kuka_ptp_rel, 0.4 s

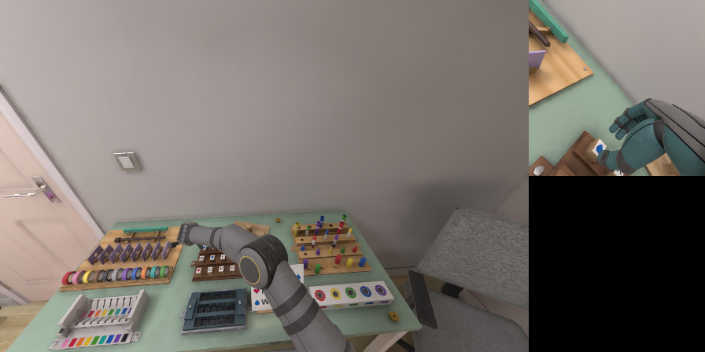R joints -31 57 23 63 -63 48 78, 545 374 67, 0 0 -100, 100 -1 0, 27, tips 13 20 104, 18 59 105, 3 60 106. Torso joints 509. Base. Camera 29 152 723, 84 -8 -53, -9 -100 0

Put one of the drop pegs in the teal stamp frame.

PTP_REL {A1 -0.78, A2 2.02, A3 -1.41, A4 0.17, A5 -1.18, A6 -1.87, A7 2.19}
GRIP(27.6)
SET_middle({middle_x 0.0, middle_y -1.0, middle_z 0.0})
